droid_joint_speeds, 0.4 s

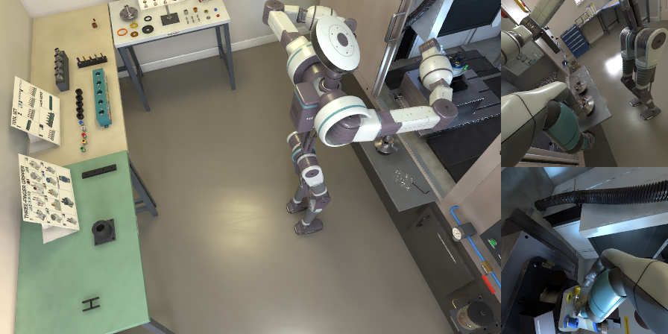R joints 87 7 -84 78 34 -63 8, 829 198 304, 57 -35 -74, 52 86 0, 24, tips 22 27 154, 22 89 155, 9 54 93. L joints 113 99 -119 123 115 -63 -73, 372 419 214, 5 1 -100, -6 100 1, 19, tips 22 -31 153, 23 -85 155, 9 -55 93. Torso joints 571. Base. Camera -615 -1071 1805, 11 52 -84, 96 -28 -5

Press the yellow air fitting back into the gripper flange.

[0.02, -0.22, 0.03, -0.21, -0.11, -0.40, 0.32, 0.80, 0.000, 0.000, 0.000, 0.000, 0.000, 0.000, 0.000, 0.000, 0.000, 0.00, 0.00, 0.00, 0.01, 0.00, 0.00, 0.01, 0.84, 0.000, 0.000, 0.000, 0.000, 0.000, 0.000, 0.000, 0.000, 0.000, 0.000, 0.000, 0.000, 0.000]
